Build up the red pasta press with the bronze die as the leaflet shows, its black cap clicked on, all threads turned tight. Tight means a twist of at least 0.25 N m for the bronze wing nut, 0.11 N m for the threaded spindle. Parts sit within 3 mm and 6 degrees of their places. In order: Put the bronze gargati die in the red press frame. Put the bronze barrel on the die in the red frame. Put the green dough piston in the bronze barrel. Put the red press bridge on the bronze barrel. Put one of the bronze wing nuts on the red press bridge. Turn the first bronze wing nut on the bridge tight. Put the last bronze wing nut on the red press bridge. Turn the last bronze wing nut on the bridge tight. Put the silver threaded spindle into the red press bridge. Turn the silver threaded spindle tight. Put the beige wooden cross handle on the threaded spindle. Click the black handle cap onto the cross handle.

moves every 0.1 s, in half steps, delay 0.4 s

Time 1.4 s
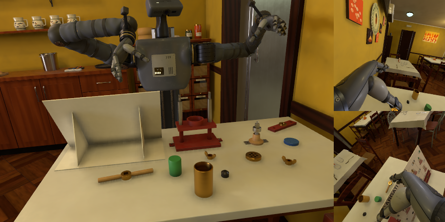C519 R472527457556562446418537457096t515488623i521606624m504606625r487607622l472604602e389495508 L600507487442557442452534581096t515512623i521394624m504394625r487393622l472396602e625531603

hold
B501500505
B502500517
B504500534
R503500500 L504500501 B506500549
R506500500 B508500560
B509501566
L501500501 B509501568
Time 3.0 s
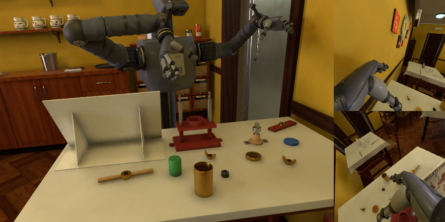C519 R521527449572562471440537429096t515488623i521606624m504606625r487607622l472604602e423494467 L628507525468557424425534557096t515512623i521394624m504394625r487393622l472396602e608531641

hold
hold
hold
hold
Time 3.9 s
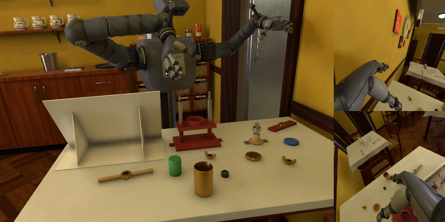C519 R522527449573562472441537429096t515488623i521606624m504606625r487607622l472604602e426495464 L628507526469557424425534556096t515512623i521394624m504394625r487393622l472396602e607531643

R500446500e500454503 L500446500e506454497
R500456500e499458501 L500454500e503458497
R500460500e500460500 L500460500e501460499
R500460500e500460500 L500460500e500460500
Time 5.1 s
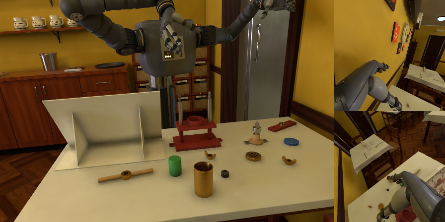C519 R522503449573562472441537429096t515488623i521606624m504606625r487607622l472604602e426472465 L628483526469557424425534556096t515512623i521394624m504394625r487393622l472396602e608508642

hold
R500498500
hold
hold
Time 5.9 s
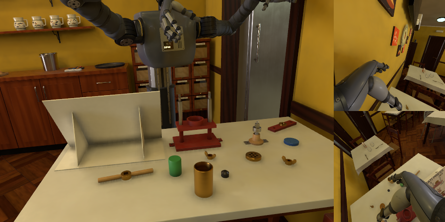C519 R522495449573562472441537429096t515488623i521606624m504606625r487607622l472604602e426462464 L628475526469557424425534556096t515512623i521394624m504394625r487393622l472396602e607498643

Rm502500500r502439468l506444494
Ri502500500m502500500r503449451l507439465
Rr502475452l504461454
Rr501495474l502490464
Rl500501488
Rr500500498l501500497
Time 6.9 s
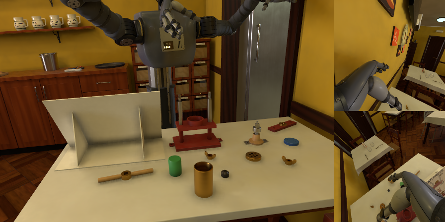C519 R522495449573562472441537429096t515488623i524605624m506606625r490540567l479538562e426462464 L629475526469557424425534556096t515512623i521394624m504394625r487393622l472396602e607498643

Rl500501499 Li502500500r502550450l507561465
Lr501521456l504539454
Lr501505475l502510464
Ll500499488
Lr501500496l501500497
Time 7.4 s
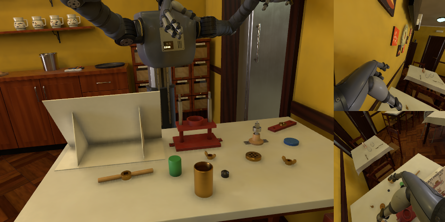C519 R522495449573562472441537429096t515488623i524605624m506606625r490540566l479538560e426462464 L628475526469557424425534556096t515512623i523395624m505394625r488438613l474423609e607498643

R500510489500496503500 L498512490501502499500l501500498
R500526470499490504500 L498528476504506498500l500499497
R501544449499482507500 L497546453508512497500l500499498
R501558431500474511500t500502501i500497501m500498500 L496562434513516495500t500498501i500503501m500502500
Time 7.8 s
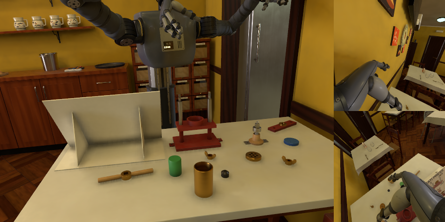C519 R522495449573562472441537429096t515488623i524605624m506606625r490540566l479539560e426462464 L629475526469557424425534556096t515512623i524395624m506394625r490460568l479461562e607498643

R501566419498470514500t500510501i500487501m500490500 L497572427513520495500t500490501i500513501m500510500
R501566419496468516500t500511501i500486501m500488500 L497576427514522494500t500489501i500514501m500512500
R502562426495466514500t500513501i500489500m500488500 L495576428515522492500t500487501i500511500m500512500
R501560431495466514500t500503501i500501500m500499500 L495574428514522491500t500494501i500498500m500501500
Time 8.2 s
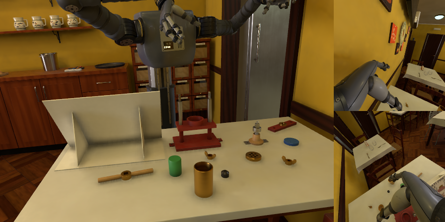C519 R522502441572566479447534423096t515488623i524605624m506606625r490540566l479539560e422470463 L628483519465561429429533563096t515512623i524395624m506394625r490460566l479461560e613496638

R501558431493466513500t500512501i500496500m500495500r500500499l500500499e503522494 L494574427515524489500t500489501i500504500m500505500r500500499l500500499
R503556432493468513500t500503500i500497500m500495500r500501500l500499500 L492576425516524488500t500496500i500504500m500505500r499500500l501500500
R503556435492468515500t500500499i500497500m500495500r500501500 L492576425515524487500t500499499i500503500m500505500
R504560436491466513500t500499499i500499500m500497500r500500501l500500501 L493576428512526487500t500501499i500502500m500503500
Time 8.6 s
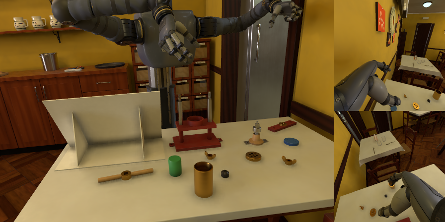C519 R523517425568573495464527411076t515501625i524591626m506593625r490540566l479539560e419479461 L626500503457570443443528577076t515499625i524409626m506407625r490460566l479461560e625494625

R504560439489466512500t500508500i499495500m500495500r500500499l500501499 L488576430514526485500t500491500i499505500m500506500r500500499l500500499
R503562443489466512500t500499500i500501500m500499500r500499500l500501500 L481576431512526484500t499500500i500499500m501501500
R502568448489466512500t500499500i500501500 L474576433511528483500t500501500i500499500r501500500l500501500
R504574452489468509500t500497500i500502500 L469578436511528483500i500498500r500500501l500500501
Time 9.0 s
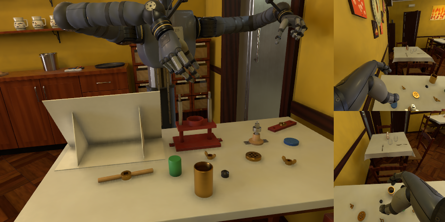C519 R523530411559581508485520403070t515504625i524589626m506589625r490541566l479539560e422484459 L625517487455580460461523589068t515494625i524411626m506411625r490460566l479461560e636495606

R504580460488468508500 L463578439511526483500e510514409
R504586466486466509500 L456578444509526481500e503514414
R503592476486466509500 L451574447508526480500
R502596486486468506500 L447578451505526480500
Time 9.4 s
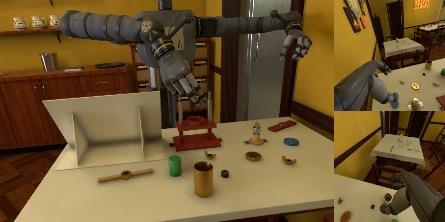C519 R523545399548586515510512401067t515505625i524588626m506588625r490540566l478540559e428491456 L620534473458588477484518597066t515493625i524412626m507413625r490460566l479461559e640499585

R501592493487474505500 L444576454503526481500
R500578497490480505500 L440576456503526481500
R501558501493486502500 L439576457502524480500
R500542500 L440576456501524482500
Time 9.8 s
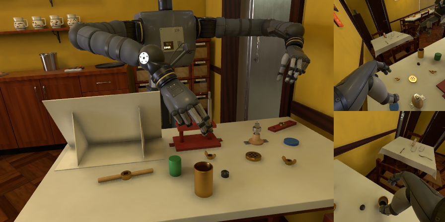C519 R523565392538591518534505406067t515505625i523588626m506588625r490540566l478540560e435503454 L611552461468594491507512599067t515494625i523412626m507412625r490460566l478461560e640504566

R500522500 L439576457501524482500e467526424
L440576459499522483500e463524425
L443576459498520485500
L442576460498520485500
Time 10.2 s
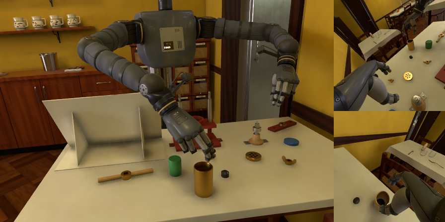C519 R523580392533593517547500412067t515506625i523588626m506588625r490540566l478540560e438512455 L598569451481598499528507596067t515494625i523412626m507412625r490460566l478461560e635511548

L450570465497518486500
L462564473498514490500
L479550484498506493500
R501500501 L491536495
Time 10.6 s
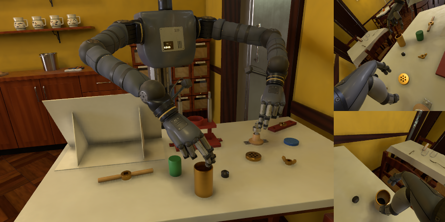C519 R523582392533593517547500412067t515506625i523588626m506588625r490540566l478540560e438512455 L585587442493600501544502590067t515494625i523412626m507412625r490460566l478461560e625518532

L499520501
hold
hold
L500500500
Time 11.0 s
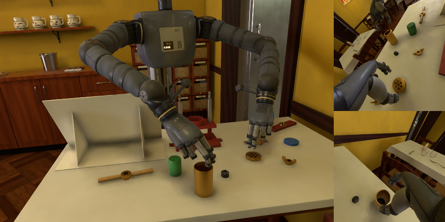C519 R523582391533593517547500412067t515506625i523588626m506588625r490540566l478540560e438512455 L579599437500600500552500586067t515494625i523412626m507412625r490460566l478461560e618524526

hold
hold
hold
L500514500500502500500
L500530500
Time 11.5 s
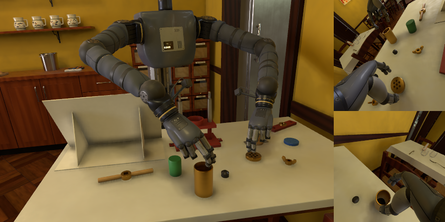C519 R523582392533593517547500412067t515506625i523588626m506588625r490540566l478540560e438512455 L578601437500600500551500586067t515494625i523412626m507412625r490460566l478461560e618524526

L500542500
L501542499t500496500i500502500m500504500e484520494
L500534500t500495500i500503500m500505500e487514496
L500522500i500503500m500505500e490512496
L500512500t500496500i500504500m500505500e494506497
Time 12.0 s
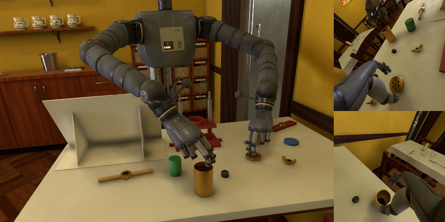C519 R523582392533593517547500412067t515506625i523588626m506588625r490540566l478540560e438512455 L579605437500600500552500585067t515494625i523412626m507412625r490460566l478461560e616528526

Lt500496500m500505500
Lt500496500i500504500m500505500
Lt500496500i500504500m500505500
Lt500501500i500504500m499500500
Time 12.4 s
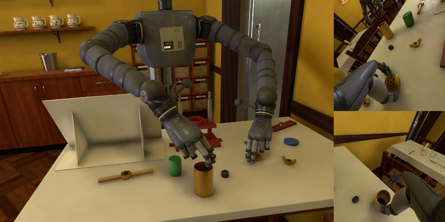C519 R523582391533593517547500412067t515506625i523588626m506588625r490540566l478540560e438512455 L579612437500600500552500585059t515490625i523415626m507417625r490460566l478461560e614530525

Li500505500
Lt500496499i500502499m500503499
Lt501483498i500507499m500508498r500500498l501500498
Lt502472495i499513498m500514497r500500497l501500497
Lt502470494i499515498m500515497
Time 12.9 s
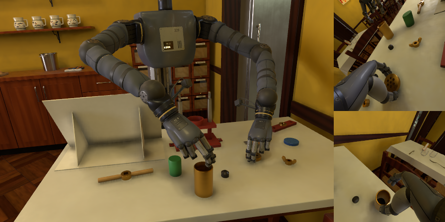C519 R523582392533593517547500412067t515506625i523588626m506588625r490540566l478540560e438512455 L579612437500600500552500585053t515488625i523420626m506420625r490460566l478461560e614530525

L497498500t502469493i498516497m500516496r500500497l501500497
L494480497i498516497r500500497
L486460495l501500498
L461442486499504501500r500500497l500500498
L433436479499506501500
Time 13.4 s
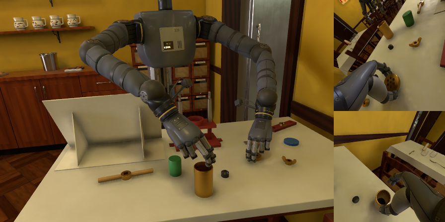C519 R523582392533593517547500412067t515506625i523588626m506588625r490540566l478540560e439512455 L579612437500600500552500585048t515485624i524422625m506422625r490460563l479461557e614530525

L417436473500506500500r500499497l500500498
L412442471501506499500e468470455
L412446471500506500500r500499498l500499498e464472456
L413444474500508500500e460474458
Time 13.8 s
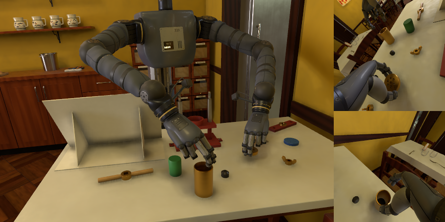C519 R523582392533593517547500412067t515506625i523588626m506588625r490540566l478540560e439512455 L573603435499600500554501584048t515485624i524422625m506422625r490460560l479461555e615527524

L411444481500508500500e460474461
L412444493500508500500r500499499l500499499e464470465
L417448519499508501500
L426452546499508501500
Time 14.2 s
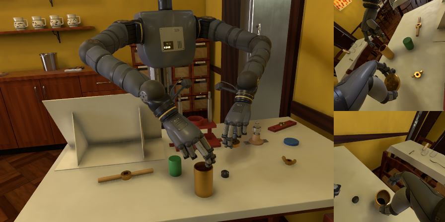C519 R523582391533593517547500412067t515506625i523588626m506588625r490540566l478540560e438512455 L551590428500600500558500581048t515485624i524422625m506422625r490459557l478460552e606519513

L448464574500508500500r499499499l500499499
L469478593500508500500
L486490604500508500500e547488532
L498496606501506501500
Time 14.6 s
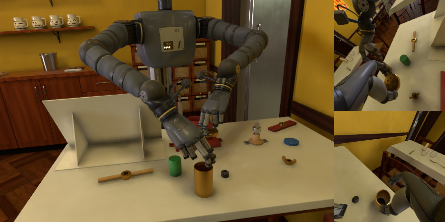C519 R523582391533593517547500412067t515506625i523588626m506588625r490540566l478540560e438512455 L533579432500600500563500577048t515485624i524422625m506422625r490458557l478459551e602513508

L500498603501506501500
L500502598501506501500
L501508582501506499500
L500516565
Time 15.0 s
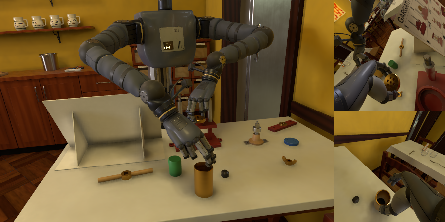C519 R523582392533593517547500412067t515506625i523588626m506588625r490540566l478540560e438512455 L529575454500600499567501574048t515485625i524422625m506422625r490458556l478458551e611511514

L499524537
L499524513
L500516503
L500504500501502501500
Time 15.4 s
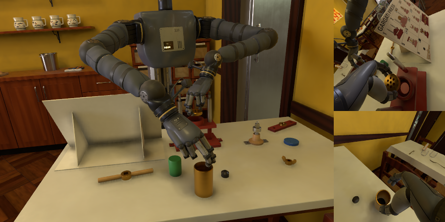C519 R523582392533593517547500412067t515506625i523588626m506588625r490540566l478540560e438512455 L529577470500600499570501571048t515485625i524422625m506422625r490458556l478458551e617513521

hold
L501498501500500500500
hold
hold
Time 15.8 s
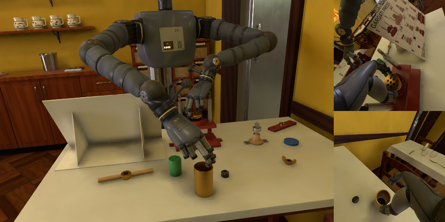C519 R523582391533593517547500412067t515506625i523588626m506588625r490540566l478540560e438512455 L529581474500600500570500571048t515485625i524422625m506422625r490458556l478458551e618517523

hold
L500500500
L500502500501500501500
L501504499
L501508499
L500510500t503469492r500499500e499500499
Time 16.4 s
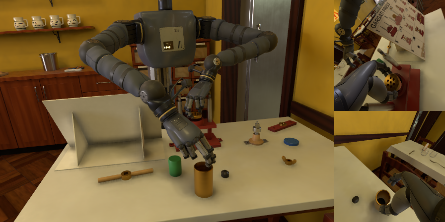C519 R523582391533593517547500412067t515506625i523588626m506588625r490540566l478540560e438512455 L529581474500600500570500571048t515485625i524422625m506422625r490458556l478458551e618517523

L499508501
hold
hold
R500516503 Lt501476495i499512498m500512497
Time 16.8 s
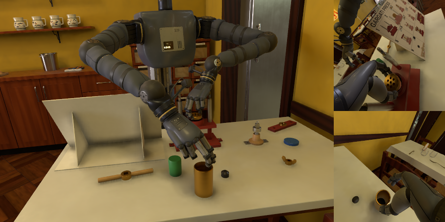C519 R523582392533593517547500412067t515506625i523588626m506588625r490540566l478540560e438512455 L529582473499600501570500571048t515485625i524422625m506422625r490458556l478458551e618517523

R502532504 Lt500492499i500504499m500504499
R504544504 L500500500t500501500i500499500m500499500
R504546504t500502500i500497500m500496500 Lt500502500i500498500m500498500
R504538504t500503500m500495500 Lt500502500i500496500m500496500
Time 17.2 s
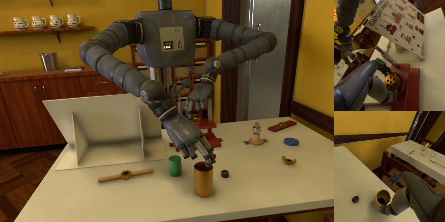C519 R523582392533593517547500412067t515506625i523588626m506588625r490540566l478540560e439512455 L529584473499600500570500571048t516485624i524422625m506423625r490457556l478458551e618517523

R501526501i500497500m500495500 Lt500503500i500495500m500495500
Rt500503500i500496500m500495500 Li500497500m500495500r500502503l501502504
R501502501t500503500m500495500 Lr500502506l500501503
Ri500496500m500495500 L500500500500502500500t499500500r500501504l501502506
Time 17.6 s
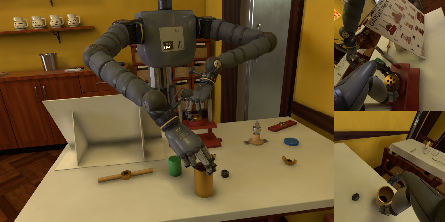C519 R524592393533593517547500412065t515506625i523587626m506586625r490540566l478540560e442519456 L529584473499600500570500571052t516488624i524420625m506421625r490457556l478458551e618518523

Rt500503500i500496500m501500500 Lm500500501r500500502
R500500500501500501500t500503500i500496500 Lr500500502l500500503
Rt500503500i500500499 Lm500501500l500500502
Rt500504500 Lr500500502
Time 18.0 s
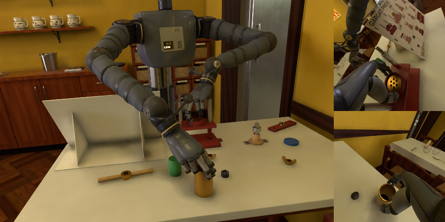C519 R524594393533593517547500412057t515510625i523583626m506581626r490540566l478540560e442519456 L529584473499600501571500571059t516490624i524417625m506416625r490459560l478460554e618517523

Rt500504500i500501500 Lr500500502l501501502
Rt500500499i500499501m499499500 L500496503r500500502l501500501
Rt500510499i500494500m499493499r500501499l501500499 L500478503500498500500r500500502l501500501
R500496500t501522496i499488499m499488497r500500497l501500497 L503456500501496501500
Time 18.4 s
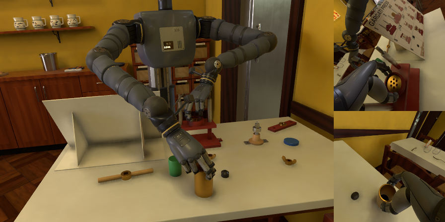C519 R524594393533593518547500412053t515513625i523581625m507581626r490540566l478540560e443519456 L529584473499600501571500570059t515490624i524417625m506416625r490459562l478460558e618517523

R500478506t502530493i499484497m500485496 L511430500500492506500
R501456514r500500497e480460492 L520414499500486508500t500499500i500501500r500501501
R504434537499496499500t503530492i499483497m500483495r500500497l500500498 L527414500502484510500t500494500i499503500m500502500r500501500
R504420564499490499500m500483496r500500497l501500498 L530426503502484510500t500499500i500501500m500500501r500501501e528462528
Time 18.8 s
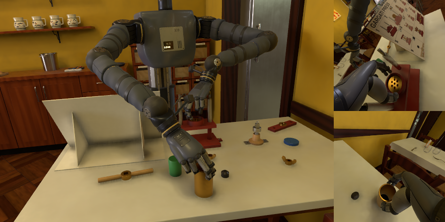C519 R524594393533593518547501412050t515515624i524580626m506580625r490540565l479540559e443519456 L529579473499600501570500571059t515490624i524417625m506417625r490459565l479461559e619515523

R502422581500488500500r500500497l501501498 L530436503500486511500t500494500i500503500m500503500r500500499e530464533
R504426585500486500500r500500497l500501498 L530438503500486511500t500501500i500499500m500501500r500500501
R504434588501484499500 L537430501500482511500
R505434589501484499500t504531492r500501497l500500498 L547422499499478513500t500503500i500499500m500499500
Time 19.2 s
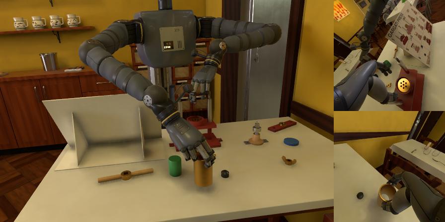C519 R525583400532593518550500413048t514516624i524579625m506579625r490540561l479540555e435509455 L534561473491600501561504579054t515487624i524419625m506418625r490460565l479461559e625506529

R506440595501484501500 L552416502498476514500
R507444596500484500500l500501498e472472510 L554410503498476517500
R506454600501484499500e475476510 L554408503498474517500
R506464603503484500500t505531492i497484497r499501499e480484507 L555410502496474516500
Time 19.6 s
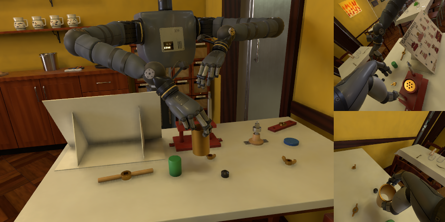C519 R525571417531593521557500418048t514516624i524579625m506579625r490540559l479541553e427502457 L541548473483599499551509585054t515487624i524418625m506419625r490460566l479461559e630501535

R505476605501484501500e487494505 L561416502495474517500
R505484605500484500500e492500503 L567420501494474516500
R507492604501484499500t503531492r500502499e499504501 L575428504494474516500
R507498602501486499500e504506498 L584440503492474515500
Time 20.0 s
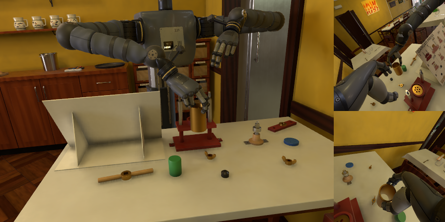C519 R527560441527593525568500426048t515516624i524579625m506579625r490541557l478542551e419496459 L554526473471595492530517594055t515488624i524418625m506418625r490460566l479461559e637494552

R505506586500490500500 L593454502492474515500
R503514565501494501500 L599470501492476512500
R502520537501496501500 L602488501492478512500
R501522514 L601500503491480510500
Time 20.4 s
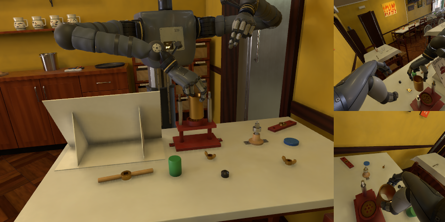C519 R528558464525593528575500434048t516516624i523579625m506578625r490543556l478542551e418497460 L570510473462590480508525597055t515488624i524418625m506418625r490460566l479461559e640491567

R500514503 L588506502492482509500
L572506501495486506500
L552506502496490504500
R497496500 L534504501497494503500
